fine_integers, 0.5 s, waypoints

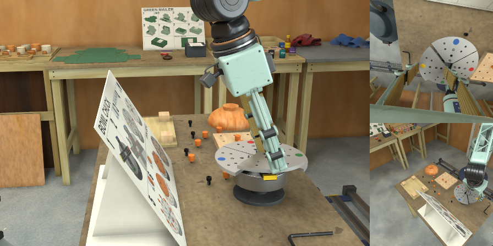R 843 422 134, -34 0 -94, 0 -100 0, 88. Base. Camera 1117 1251 507, -11 -94 -34, -99 11 -1
84333,42190,13397,-30917,65,5428,8792,0,0,0

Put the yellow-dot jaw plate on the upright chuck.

84421,42122,12808,-30840,45,5580,7851,-2,24,1
